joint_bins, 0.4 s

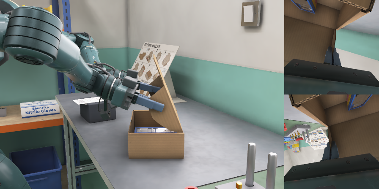R joints 87 15 -114 101 12 -84 115, 575 -33 146, 94 -7 -34, 8 100 2, 2. L joints 71 45 -100 113 -11 -72 103, 575 175 147, 97 4 -25, -5 100 -2, 2. Torso joints 339. Base. Camera 555 -816 358, -3 97 -22, 100 3 -1

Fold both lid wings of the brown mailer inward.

108 117 107 120 71 96 155 0 104 124 120 118 64 116 157 0 128 128 128 128
